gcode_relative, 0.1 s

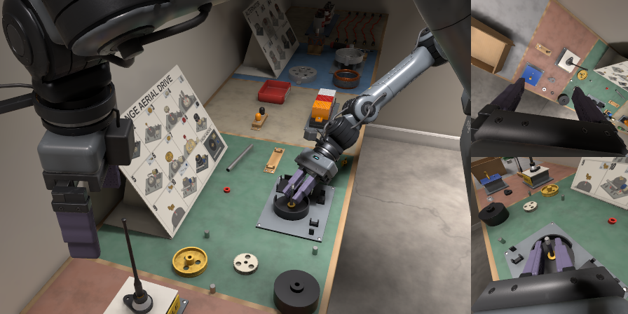R 407 -164 53, 43 73 -53, 86 -51 0, 24. L 525 392 436, 11 -5 -99, 33 -94 8, 94. Base. Camera 259 680 750, 28 -78 -57, -95 -33 -1

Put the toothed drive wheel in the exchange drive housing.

T1 G91 G1 X0.9 Y0.0 Z8.1 A0.0 B0.0 C0.0 S63.8
